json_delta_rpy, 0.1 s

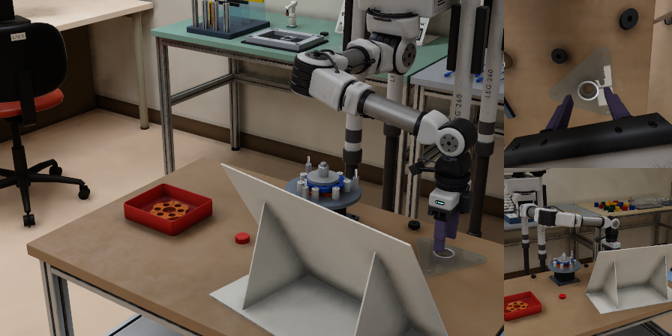R 655 328 827, 0 -1 -100, -100 0 0, 57. Base. Camera 2000 778 1591, -75 -52 -40, -56 83 -1

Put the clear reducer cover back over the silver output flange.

{"arm": {"position": {"x": 0.1, "y": 0.2, "z": -0.7}}}
